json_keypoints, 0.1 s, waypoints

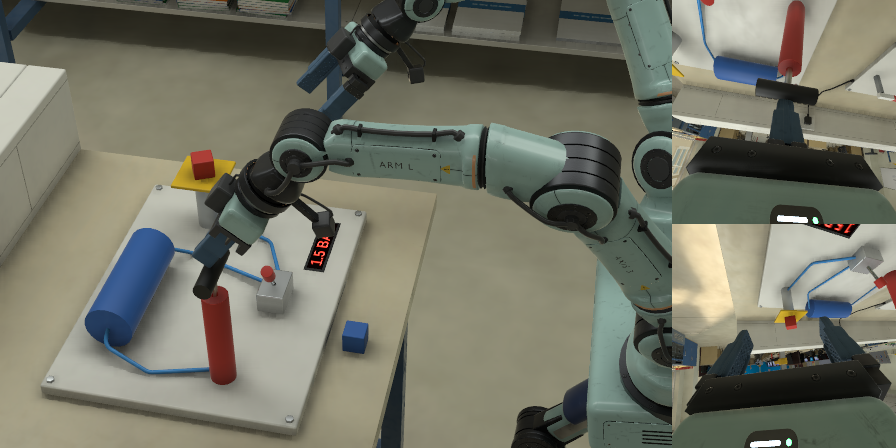R 482 -112 215, 63 30 -72, -43 90 0, 94. L 523 280 238, 58 0 -81, 0 100 0, 0. Camera 123 1263 1144, 18 -75 -64, -98 -22 -1
{"right": {"points": [405.8, -147.9, 300.7, 506.0, -163.9, 215.0, 457.3, -60.9, 214.6]}, "left": {"points": [453.5, 280.1, 335.5, 523.2, 289.8, 237.8, 523.2, 269.8, 237.8]}}

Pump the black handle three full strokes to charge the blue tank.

{"right": {"points": [407.1, -147.6, 300.8, 507.2, -163.6, 214.9, 458.5, -60.6, 214.6]}, "left": {"points": [454.4, 281.0, 378.8, 523.4, 290.8, 280.6, 523.4, 270.8, 280.6]}}
